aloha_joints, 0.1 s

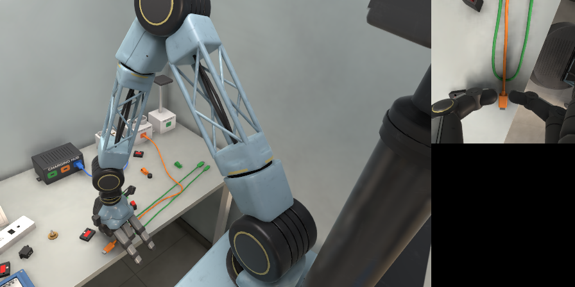R joints 10 39 21 133 -52 16 -131, 514 64 26, 0 0 -100, -99 -14 0, 18, tips 0 -22 158, 30 125 157, 0 20 160, -30 125 157. Torso joints 537. Base. Camera -37 425 879, 43 -69 -58, -79 -60 12
[0.182, 0.684, 0.358, 2.317, -0.907, 0.283, -2.290, 0.12, 0.000, -0.022, 0.158, 0.030, 0.125, 0.157, 0.000, 0.020, 0.160, -0.030, 0.125, 0.157, 0.537, 0.000, 0.000, 0.000]

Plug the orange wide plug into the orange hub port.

[0.141, 0.706, 0.313, 2.315, -0.936, 0.248, -2.255, 0.12, 0.000, -0.022, 0.158, 0.030, 0.125, 0.157, 0.000, 0.019, 0.160, -0.030, 0.125, 0.157, 0.537, 0.000, 0.000, 0.000]
